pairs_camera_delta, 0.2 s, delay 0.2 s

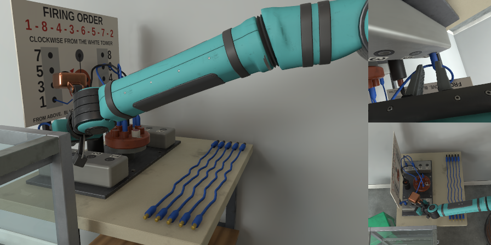R -313 52 806, -56 34 75, -79 6 -62, 22. Camera 1142, 0 -97 -22

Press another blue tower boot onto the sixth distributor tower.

position x=+82 y=+9 z=-48 rotation rx=-17.6 ry=+9.5 rz=-0.6 grip=-4
